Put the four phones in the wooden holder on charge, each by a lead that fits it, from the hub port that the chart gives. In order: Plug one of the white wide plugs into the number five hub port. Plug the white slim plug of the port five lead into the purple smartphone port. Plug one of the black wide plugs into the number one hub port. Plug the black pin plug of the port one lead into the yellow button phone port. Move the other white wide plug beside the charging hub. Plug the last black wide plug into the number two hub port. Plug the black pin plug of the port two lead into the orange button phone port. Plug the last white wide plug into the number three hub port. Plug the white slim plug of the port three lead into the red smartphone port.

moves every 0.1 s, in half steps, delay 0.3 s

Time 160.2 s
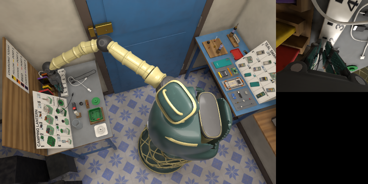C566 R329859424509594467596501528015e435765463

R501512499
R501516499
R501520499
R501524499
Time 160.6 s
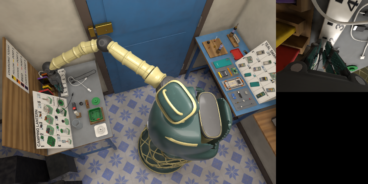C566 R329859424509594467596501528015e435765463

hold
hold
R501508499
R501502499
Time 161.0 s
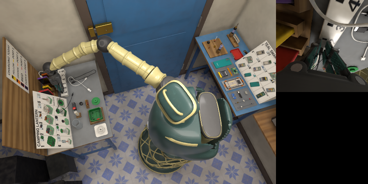C566 R329860424509594467596501528015e435766463

R501496499
R501490499
hold
hold
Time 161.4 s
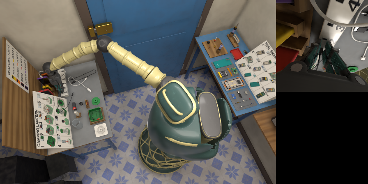C566 R329860423509594467596501528015e435765462

hold
hold
hold
hold
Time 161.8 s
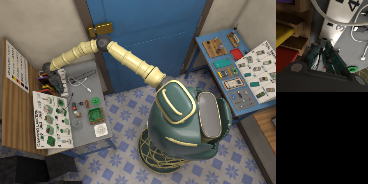C566 R329860423509594468596501528015e435765462

hold
hold
hold
hold
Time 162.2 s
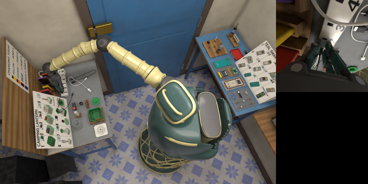C566 R329860423509594468596501528015e435765462

R500490500499500499515
R500490500499500499512
hold
hold
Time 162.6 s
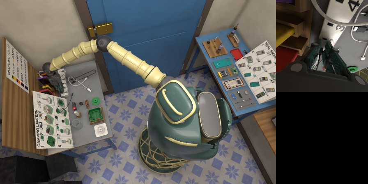C566 R328859423509594468596500528022e435765462

hold
R503490500501502501500
R503474500504502501500
R506452497511502503500
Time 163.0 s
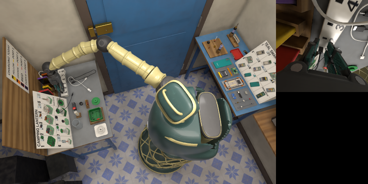C566 R328859424509594468596500528027e435765462

R511436494520502505500
R518434490533504509500
R528444485544508512500
R536464479551508510500
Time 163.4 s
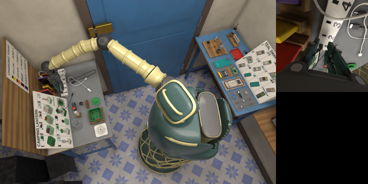C566 R329852424507596473596500526027e436760463

R538484478554508510504
R538502475554508510500
R539516476554508510500
R539528476554508507500
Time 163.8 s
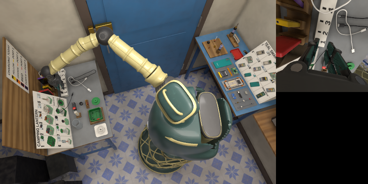C566 R336842420497599510598501521028e439735454

R538536475554510507500
R533540477551508507500
R526540481545506505500
R520534488535506503500
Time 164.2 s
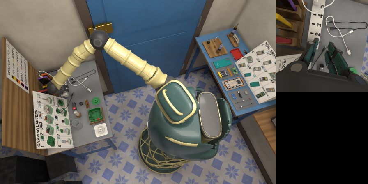C566 R344847416493590542599501515031e436725437

R513528493526504502500
R506518497517502500500
R504512498508502500500
R501506499504502501500
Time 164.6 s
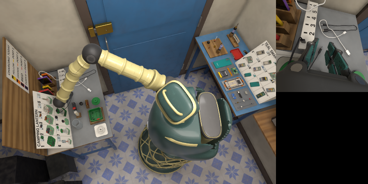C566 R349854413492574567599501511031e428724413

hold
hold
R500500500501500499487
R501504501504504498500
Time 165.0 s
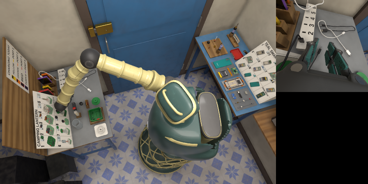C566 R349857412493569572600501510031e425727406

R502510504508510500500
R502514504513516501500
R499516504516520501500
R499520504517522500500
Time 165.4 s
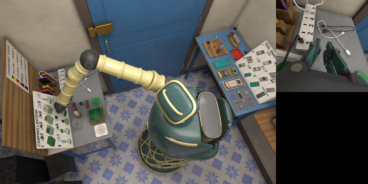C566 R349858413496567574600500506018e423729404

R500524503518520498500
R500530503516516498500
R500532503511512500500
R500526503
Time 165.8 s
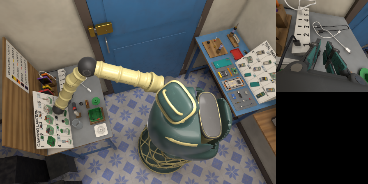C566 R349861414506559580600500492018e420736399

R500520503503502500500
R500512500
hold
R499502499
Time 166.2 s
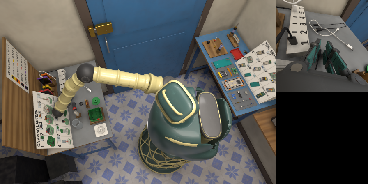C566 R349867415513554584599500485018e416745394

R500500500500500500482
hold
hold
hold
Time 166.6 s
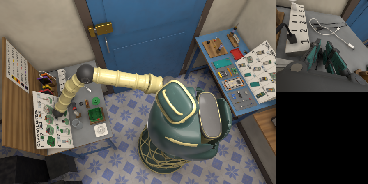C566 R349869415513553584599500485018e415747394

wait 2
R500484500497502500500
R499464501493504502500
R494438503489506503500
R489420506483510503500
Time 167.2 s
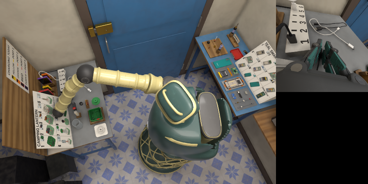C566 R349869415513553584599500485012e415747394

R479408510473516505500
R469404512466520509500
R462408516461522512500
R457416517458524512500
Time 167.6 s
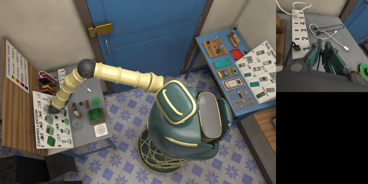C566 R348857415515560579598500481012e419738400

R452428518457526517500
R450440521457528519500
R450450521455528524500
R450458521455528527500
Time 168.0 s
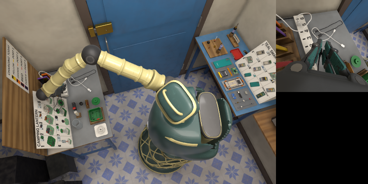C566 R340837418520580556594500465012e426729417

R451466520457528528500
R451474517457528531500
R452484515458528535500
R452490515460530536500
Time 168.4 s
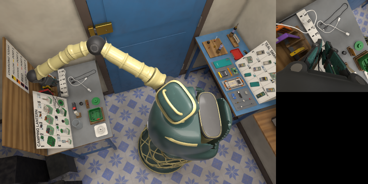C566 R329826422514596524585500447012e431730433

R454498511463530539500
R455506507466528539500
R460514504470526538500
R469518501474522533500
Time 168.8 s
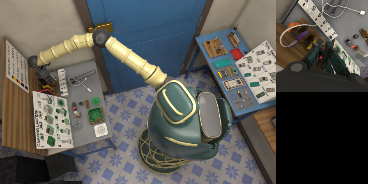C566 R317821426489599490569500428012e439735453

R480518498481516526500
R487518496488512519500
R491512495495508511500
R497508494497504506500
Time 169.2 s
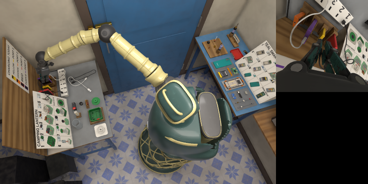C566 R309824427462589474556500417012e445739464

hold
R501502499
hold
hold
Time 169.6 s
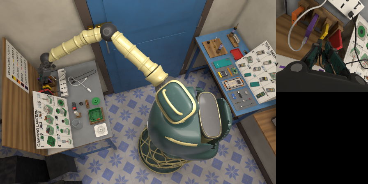C566 R308826426455585472552500414012e446740466

hold
hold
hold
R500510497
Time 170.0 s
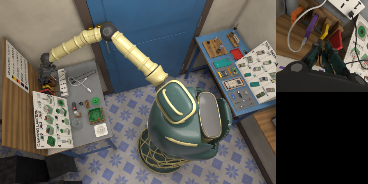C566 R308826426455585472552500414012e446740466

R499520499
R500528500
R500530500
R501530499
R500524497
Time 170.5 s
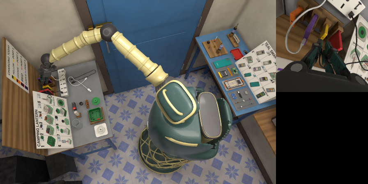C566 R307829426455585472552500414012e445742466

R500518497
R501514499
R501512499
R500512500
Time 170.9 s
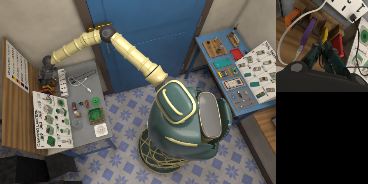C566 R307835426455585472552500414012e444744466

R500512500
R501510499
R501506499
hold
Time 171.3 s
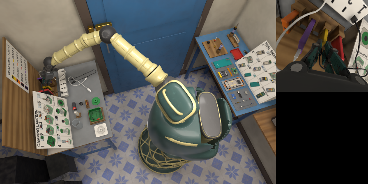C566 R307838426455585472552500414012e443746466

R500502500500500500500
R500502500
R500502500501500499500
R500504497508500488500
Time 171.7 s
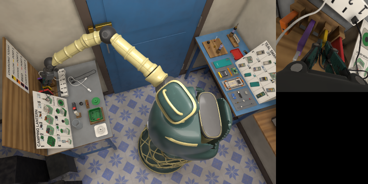C566 R307839426454585472552500414012e443747466

R500508497514500477500
R499510499512502478500
R501512499508502486500
R501518501
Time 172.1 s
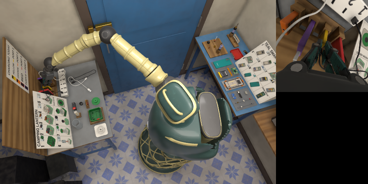C566 R307839426457586473552500415012e442746464

R500522503504500496500
R500520500
hold
R500508500
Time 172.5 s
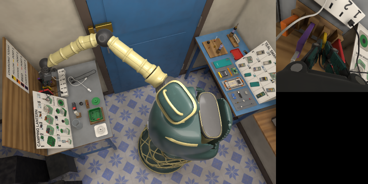C566 R307840426465591479551500414012e438745458

R499502501
R500500500
R500500500
hold
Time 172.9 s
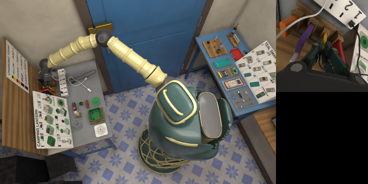C566 R307840426465591480551500414011e437745458

hold
R500496500
R501494499500500500500
hold
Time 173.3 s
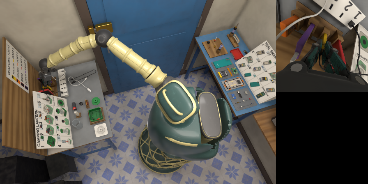C566 R307840426466592480551500414011e437745457

R501498499500500500514
R500500500500500500508
hold
hold
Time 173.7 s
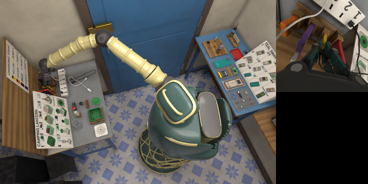C566 R307840426466592480551500414012e437745457

R501496499
R507482501499500501500
R511462505497500503500
R520438511494500506500e535464525
R527420515493498507500
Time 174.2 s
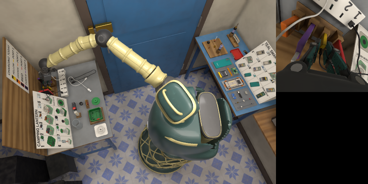C566 R307840426466592480551500414020e437745458

R530404518497488511500
R529398522503478514500
R525408523510464515500
R520424522517452517500
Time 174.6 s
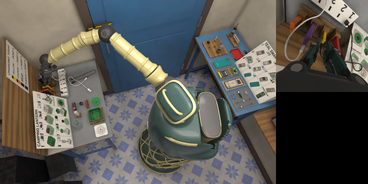C566 R311828429463590476552499414020e444738463

R519440518519446518500
R523450516520446516500
R527460515520446516500
R529466513520444516500
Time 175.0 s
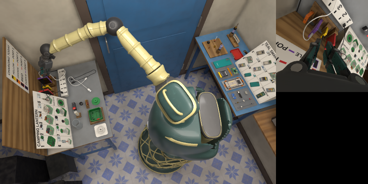C566 R317807434458587472574515434020e457734474

R529474511520444514500
R530480509520444514500
R530484506519442515500
R530488506519442515500
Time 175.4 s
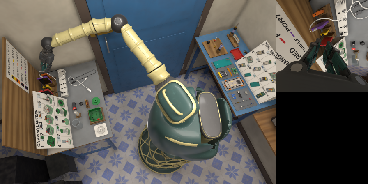C566 R322800437459586469589531467020e462736480

R528492502519442515500
R527498498517444514500
R528500496517442514500
R528500496516442515500
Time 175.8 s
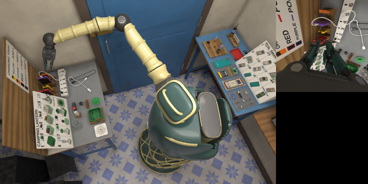C566 R328796439463586465590543512020e466740485

R527502495516442515500
R527504492514442514500
R525508491513442515500
R525512491512442514500
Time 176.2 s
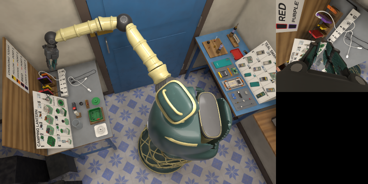C566 R335796439470587462567548557020e469745489

R527512489512440514500
R525514488512440514500
R527516487510440515500
R527520487507442515500
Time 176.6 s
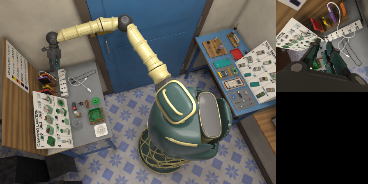C566 R340798438476588459535547581020e470748491

R525522488506442514500
R525524488506440514500
R525524485505440513500
R525526485503440514500
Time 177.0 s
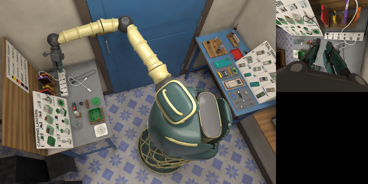C566 R346801436484589457491542590020e470752492

R524528487502440513500
R525530488500440514500
R525532488498440514500
R527532489496440513500
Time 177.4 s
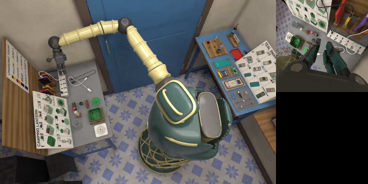C566 R352808433495590456444534575020e469757493

R525532491496440513500
R527534492493440513500
R531534494490440513500
R531534496490440513500
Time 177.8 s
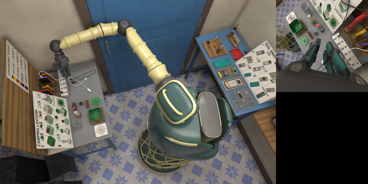C566 R356814431505589455416528547020e468760493

R532538498488442513500
R531540496485442513510
R533544501483442512500
R534546502483442512500
